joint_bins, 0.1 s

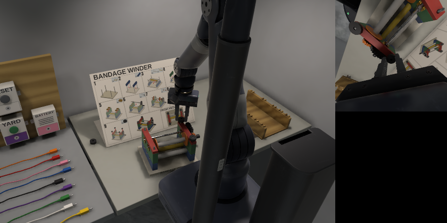R joints 8 26 113 0 41 -151, 387 -44 139, 0 0 -100, 60 80 0, 24. Torso joints 582. Base. Camera -409 462 851, 71 -39 -59, -46 -89 4

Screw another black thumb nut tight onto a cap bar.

128 128 128 127 128 132 47 128 128 128 128
